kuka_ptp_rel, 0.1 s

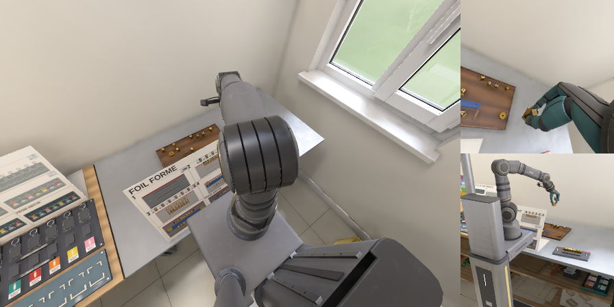R joints 63 -11 39 124 6 32 4, 415 -139 293, -6 5 -100, 85 -51 -8, 5, tips 12 27 105, 13 53 105, 6 37 58. Torso joints 588. Base. Head -34 58. Camera -4 119 766, 44 -30 -84, -57 -82 0

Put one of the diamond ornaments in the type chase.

PTP_REL {A1 4.33, A2 0.71, A3 4.64, A4 -1.07, A5 -6.37, A6 3.07, A7 12.99}
GRIP(0.0)
